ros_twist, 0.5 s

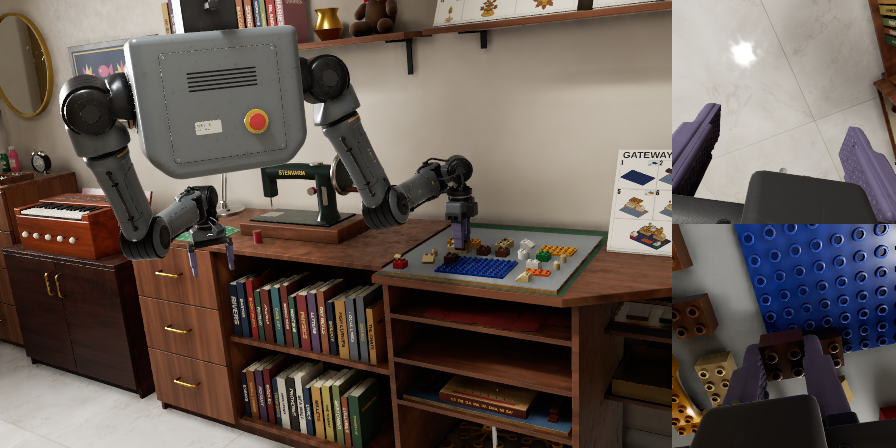R 186 -669 829, 0 0 -100, -56 83 0, 30. L 463 -11 809, 0 0 -100, 0 -100 0, 94. Base. Camera -1371 257 1367, 91 -33 -25, -36 -93 -9

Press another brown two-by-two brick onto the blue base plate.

right_twist: {linear: {x: -0.074, y: 0.015, z: -0.033}, angular: {x: 0.01, y: 0.00, z: 0.09}}
right_gripper: {position: 0.000}
left_twist: {linear: {x: 0.000, y: 0.000, z: 0.000}, angular: {x: 0.00, y: 0.00, z: 0.00}}
left_gripper: {position: 0.094}
cmd_vel: {linear: {x: 0.000, y: 0.000}, angular: {z: 0.000}}
